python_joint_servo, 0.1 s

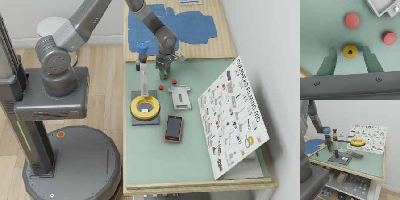R joints -24 56 90 0 34 -123, 531 140 31, -1 0 -100, -54 -84 0, 49. Torso joints 483. Base. Camera 411 -1125 1285, 2 66 -75, 100 -4 -1
arm.servo_j([-0.421, 0.984, 1.575, 0.003, 0.587, -2.149])
arm.gripper.move(0.049)
torso.move(0.483)
base.move(0.000, 0.000, 0.000)

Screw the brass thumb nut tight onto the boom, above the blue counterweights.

arm.servo_j([-0.421, 0.998, 1.577, 0.002, 0.570, -2.149])
